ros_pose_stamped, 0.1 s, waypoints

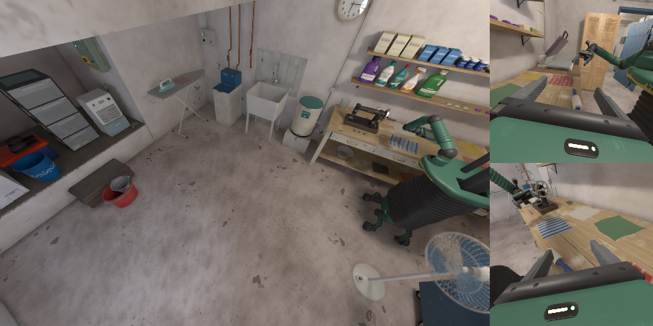R 442 -345 1035, 52 74 -43, 83 -55 6, 87. L 501 108 1054, -1 -100 -7, -99 2 -13, 110. Base. Camera -1545 1418 2139, 59 24 -77, 41 -91 4
right_pose: {position: {x: 0.4420, y: -0.3447, z: 1.0351}, orientation: {x: -0.738, y: -0.413, z: -0.481, w: 0.232}}
right_gripper: {position: 0.0870}
left_pose: {position: {x: 0.5010, y: 0.1075, z: 1.0542}, orientation: {x: 0.480, y: -0.552, z: 0.509, w: 0.453}}
left_gripper: {position: 0.1100}
base: {forward: 0.0000, left: 0.0000, turn_left: 0.000}

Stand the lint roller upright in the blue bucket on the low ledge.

right_pose: {position: {x: 0.4482, y: -0.3384, z: 0.9865}, orientation: {x: -0.696, y: -0.498, z: -0.435, w: 0.279}}
right_gripper: {position: 0.0810}
left_pose: {position: {x: 0.5011, y: 0.1085, z: 1.0540}, orientation: {x: 0.480, y: -0.552, z: 0.510, w: 0.453}}
base: {forward: 0.0000, left: -0.0004, turn_left: 0.000}
